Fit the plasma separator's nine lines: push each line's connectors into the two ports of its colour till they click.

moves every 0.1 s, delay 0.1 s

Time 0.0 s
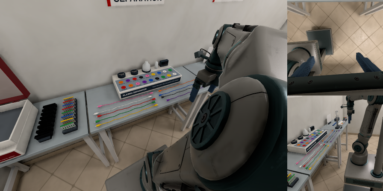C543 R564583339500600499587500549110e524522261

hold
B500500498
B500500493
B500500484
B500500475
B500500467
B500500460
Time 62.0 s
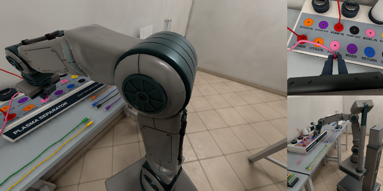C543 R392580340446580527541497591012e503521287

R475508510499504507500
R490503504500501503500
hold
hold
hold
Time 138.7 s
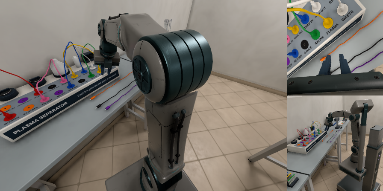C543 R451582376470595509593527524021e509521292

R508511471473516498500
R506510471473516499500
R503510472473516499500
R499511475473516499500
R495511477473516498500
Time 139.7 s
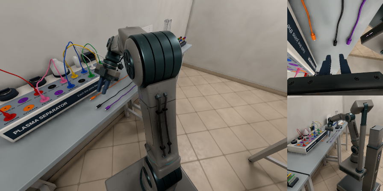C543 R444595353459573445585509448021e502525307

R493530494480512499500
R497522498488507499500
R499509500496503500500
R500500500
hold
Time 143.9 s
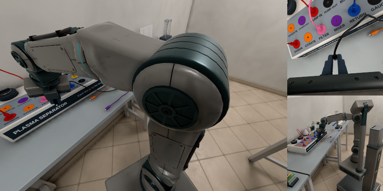C543 R410580337460589521577520560011e510520281

R472496547518488503500
R463501540516490503500
R461503534513492502500
R461505529510493502500
R462506527508494502500
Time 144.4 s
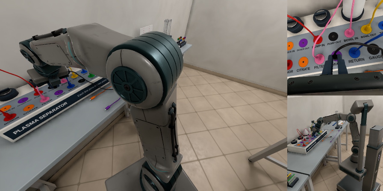C543 R393580357452581535565505576011e497523293

R463506526507495502500
R466506524506496502500
R479504515504498501500
hold
R500499500
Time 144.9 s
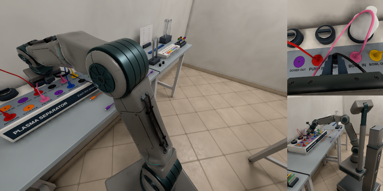C543 R380582366449577539560500580011e487527302

hold
hold
hold
R500505502
R499509503
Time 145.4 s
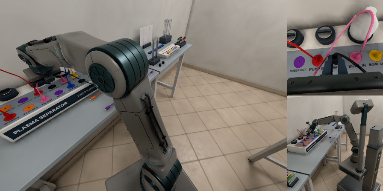C543 R380582366449577539560500580011e487527302

R499510503
R500508501
R500507500
R500507500
hold
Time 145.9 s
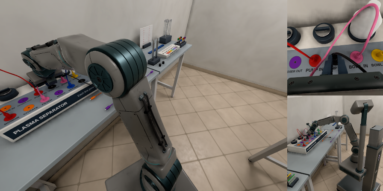C543 R380586367448576539560500580011e486528303

hold
hold
R500507501
R499510501
R499514501
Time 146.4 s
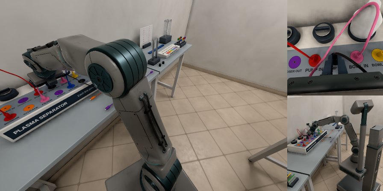C543 R380587367448576539560500580011e486528303

R499516501
hold
hold
R500506501
R500502500
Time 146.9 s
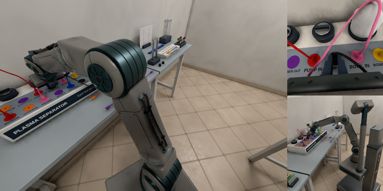C543 R380588367448575540560500580011e486528302

R501500500
R501498500
hold
hold
hold
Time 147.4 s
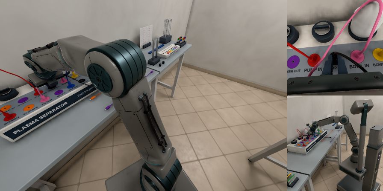C543 R380588367449577539560500580011e486528303

R500500500
R500501500500500500510
hold
hold
R500501500
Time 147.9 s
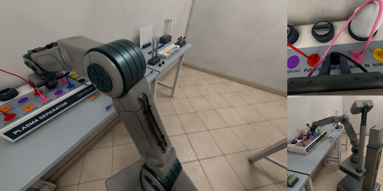C543 R380588367449577539560500580021e486528303

R503500498500500500503
R518497487500498497500
R535493474500497494500
R545492467500496492500
R547493467500495490500
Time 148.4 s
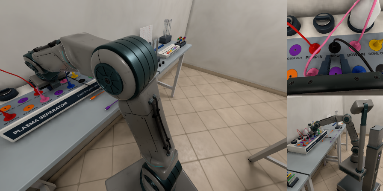C543 R394586357454581537556495582024e495524295

R548495466500493487500
R549495467500491483500
R553498481500488478500
R557501499500486473500
R558505517500486472500
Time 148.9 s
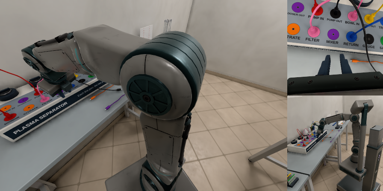C543 R420585348478593530535478591024e507520284

R554506529500487473500
R550506539500487474500
R547506543500487475500
R545506545501488476500
R545507545501488477500
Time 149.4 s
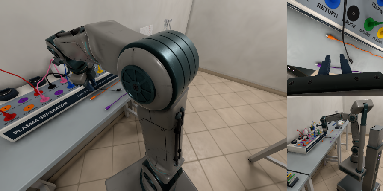C543 R443587365510595529505470595024e503521291

R543509544501488477500
R539513539501489477500
R527523527501490479500
R515530515501491483500
R506523505500494490500
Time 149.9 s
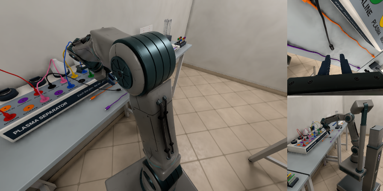C543 R459596381538586534476473593024e497524301

R502509501500498496500
hold
hold
R500504500494496500500
R501507500488493500500
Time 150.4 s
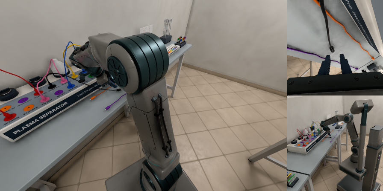C543 R460599381540586533472477593024e496525302

R502509501485491500500
R502510501486491500500
R503512501488492500500
R504515502491495500500
R505516502495497500500
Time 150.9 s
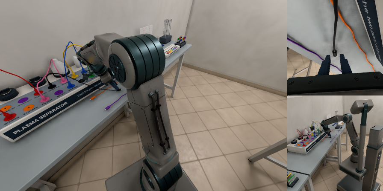C543 R461605382536591518459498591024e495527308

R505516502498499500500
R503513501
R501511500
R500506500
hold
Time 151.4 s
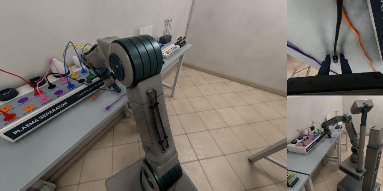C543 R462611382536592517459500591024e495527310

hold
R500502500
R500501500500500500476
hold
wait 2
R499498501500501502500
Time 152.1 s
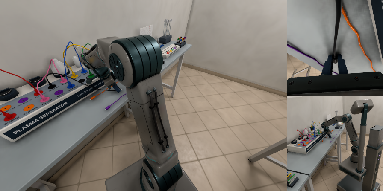C543 R462611382536592517459500591012e495527310

R495485500500505511500
R489470497500510521500
R482465494501513527500
R475472493500514528500
R472477492500514529500
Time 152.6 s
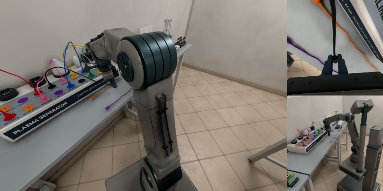C543 R455599380506599514476488596012e502524302

R471478492500514529500
R471478492500514529500
R470479493500514529500
R471478493500514530500
R471477492500514530500
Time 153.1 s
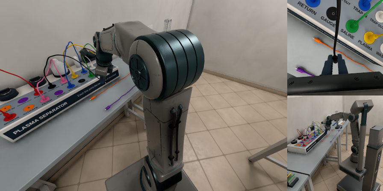C543 R440588377460590519509484598012e509521292

R471478494500514529500
R469479496500514529500
R464484501500513528500
R461490506500512526500
R460501512500510520500
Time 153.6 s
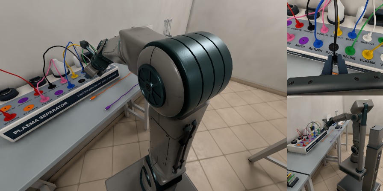C543 R421579377426558534539496592012e511520286

R464508515500507514500
R476508511
R491503505500501503500
hold
hold
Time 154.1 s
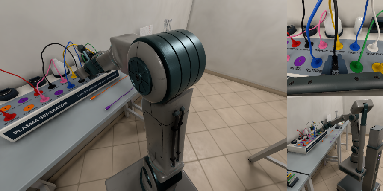C543 R413582380423551537544500590012e507521292

hold
R498505499
R497509499
R497511500
R499508500
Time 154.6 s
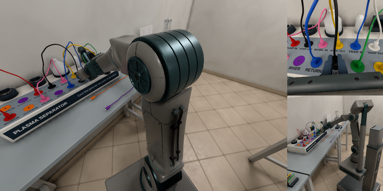C543 R412584380423551537544500590012e507521293

R500507500
R500507500
hold
hold
hold
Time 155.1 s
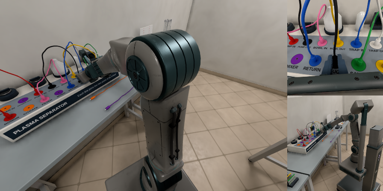C543 R412586380422551538544500590012e506522294

R499506500
R499510501500500499500
R499513501
R499514501
R499512501
R499511501
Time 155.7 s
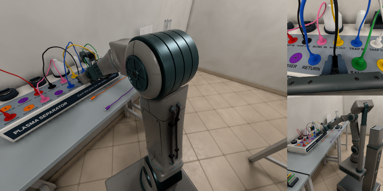C543 R412588380422550538543499590012e506522295

R499507501
R500503500
R500500500
R500499500
hold
